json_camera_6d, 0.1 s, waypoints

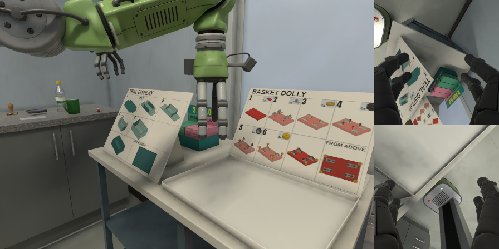R 48 -2 460, 1 97 22, -3 22 -97, 126, tips 19 -75 146, 18 75 146, -18 75 146, -18 -75 146. L -346 -234 986, 17 92 34, 35 -38 86, 90, tips 19 53 147, 18 -53 147, -18 -53 147, -18 52 147. Base. Camera 320, -1 -97 -23
{"right": {"position": [0.048, -0.002, 0.460], "rotation": [1.000, -0.001, -0.031, -0.030, 0.223, -0.974], "gripper": 0.126, "thumb": [0.019, -0.075, 0.146], "index": [0.018, 0.075, 0.146], "middle": [-0.018, 0.075, 0.146], "ring": [-0.018, -0.075, 0.146]}, "left": {"position": [-0.346, -0.234, 0.986], "rotation": [-0.924, 0.023, 0.382, 0.345, -0.382, 0.857], "gripper": 0.090, "thumb": [0.019, 0.053, 0.147], "index": [0.018, -0.053, 0.147], "middle": [-0.018, -0.053, 0.147], "ring": [-0.018, 0.052, 0.147]}, "base": [0.000, 0.000, 0.000]}

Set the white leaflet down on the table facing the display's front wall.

{"right": {"position": [0.049, -0.001, 0.460], "rotation": [1.000, -0.002, -0.031, -0.030, 0.222, -0.975], "gripper": 0.126, "thumb": [0.019, -0.074, 0.146], "index": [0.018, 0.075, 0.146], "middle": [-0.018, 0.075, 0.146], "ring": [-0.018, -0.075, 0.146]}, "left": {"position": [-0.350, -0.234, 0.989], "rotation": [-0.926, 0.020, 0.376, 0.339, -0.393, 0.855], "gripper": 0.090, "thumb": [0.019, 0.054, 0.147], "index": [0.018, -0.053, 0.147], "middle": [-0.018, -0.053, 0.147], "ring": [-0.018, 0.053, 0.147]}, "base": [0.000, 0.000, 0.001]}
